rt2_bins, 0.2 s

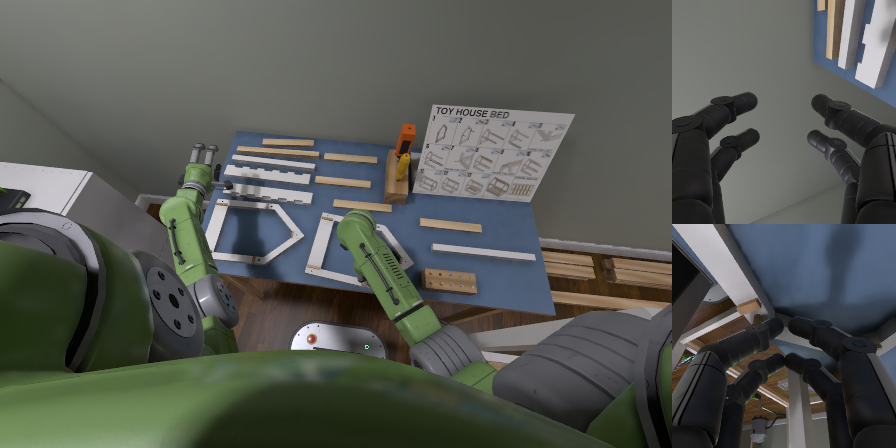R 316 -83 48, -15 -31 -94, 89 -46 1, 3, tips 18 -7 147, 18 11 147, -18 7 147, -18 -7 147. L 579 458 190, 93 18 -31, -33 14 -93, 45, tips 18 30 147, 18 -31 147, -18 -31 147, -18 30 147. Base. Camera 93 9 838, 44 6 -90, 13 -99 0

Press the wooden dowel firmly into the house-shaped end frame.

0 128 128 140 128 128 128 255 128 143 119 128 105 115 128 105 114 128 151 114 128 128 128 128 128 128 163 128 128 128 128 128 128 128 128 128 128 128 128 128 128 128
